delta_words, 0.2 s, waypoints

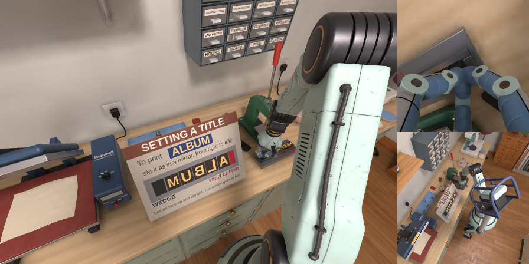R 286 654 465, 0 100 1, -82 0 57, 0, tips 0 -6 145, 5 3 147, -5 3 146. Base. Head -25 47. Camera 1569, 0 74 68, 100 0 0

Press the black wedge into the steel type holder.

R right 1 up 25 tipaway 0 open 9t500502493i489493486m510495489 B500500500
